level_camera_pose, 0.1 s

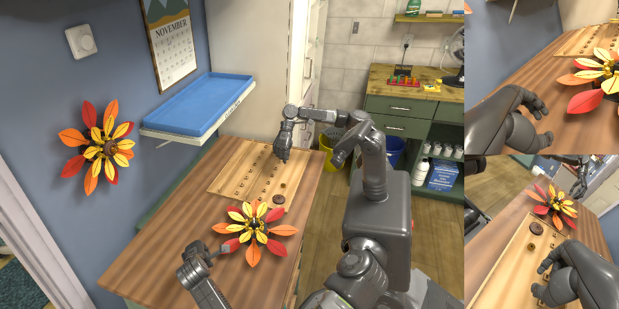R 200 830 1127, 5 100 -3, -48 0 -88, 7, tips 15 31 124, 16 63 126, 6 44 74, -10 40 66, -21 40 59. L -138 856 621, 23 93 30, 45 17 -88, 26, tips 15 -26 124, 24 -68 126, 6 -67 125, -10 -40 66, -21 -39 60. Base. Camera 920, -4 57 82, 100 6 0
R550707532505600497452500412007t500500500i500500500m500500500r500500500l500500500 L466714405523593530545517412026t500500500i500500500m500500500r500500500l500500500 B500500500

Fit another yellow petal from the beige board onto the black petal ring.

R553709547510600499463503407007r500500499
